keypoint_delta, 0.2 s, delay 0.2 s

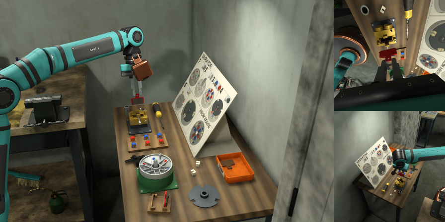R -135 652 1255, 8 94 -33, 97 0 23, 15. Camera 826, -1 51 86, 100 2 0

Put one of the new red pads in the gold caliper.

R499548516511500504481500495
